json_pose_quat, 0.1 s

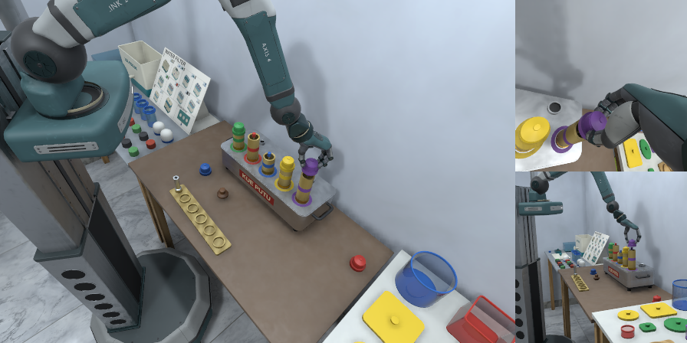R 641 -11 301, 0 0 -100, 100 -4 0, 34, tips 16 21 124, 24 71 126, 6 70 125. Camera 330 -589 900, 17 68 -72, 98 -18 6
{"arm": {"position": [0.641, -0.011, 0.301], "rotation": [0.000, 0.721, 0.693, -0.002], "gripper": 0.034, "thumb": [0.016, 0.021, 0.124], "index": [0.024, 0.071, 0.126], "middle": [0.006, 0.070, 0.125]}}

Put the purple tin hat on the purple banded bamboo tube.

{"arm": {"position": [0.641, -0.010, 0.282], "rotation": [0.000, 0.721, 0.693, -0.001], "gripper": 0.019, "thumb": [0.016, 0.031, 0.122], "index": [0.023, 0.064, 0.124], "middle": [0.006, 0.066, 0.124]}}
